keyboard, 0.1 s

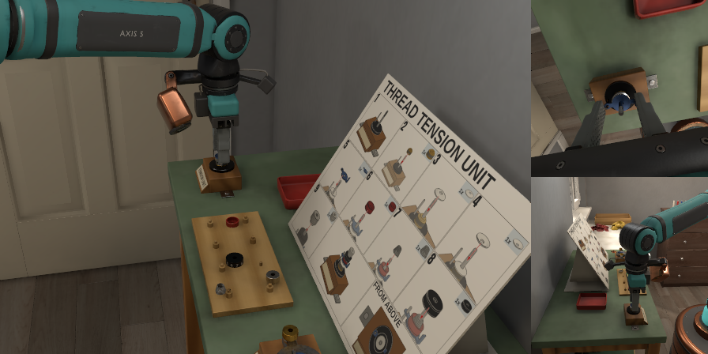R -72 552 1046, 0 100 0, 23 0 -97, 41. Camera 616, 1 50 86, 100 -2 0

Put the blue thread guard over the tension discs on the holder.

> z10
